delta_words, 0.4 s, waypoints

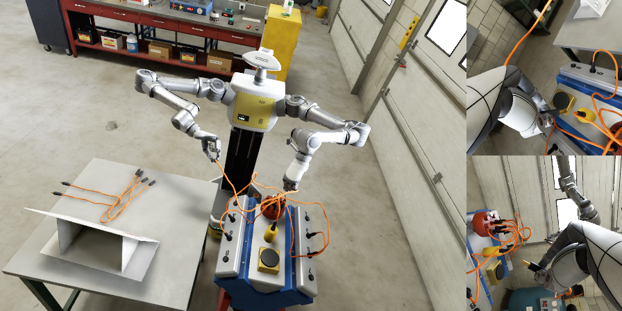R 38 856 920, 32 65 -69, 94 -29 17, 0, tips 17 40 133, 18 60 135, 7 48 68, -11 47 60. L 371 857 785, 22 98 4, 57 -16 81, 0, tips 17 -41 133, 18 -62 135, 7 -48 67, -11 -47 60. Base. Camera 1200, 10 66 74, 99 -14 0

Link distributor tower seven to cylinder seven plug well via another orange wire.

R left 1 away 1 tipaway 0 open 1t505532484i506468482m500499500r500499500 L left 1 tipaway 0t504469485i507534482m500500500r500500500 B494534507
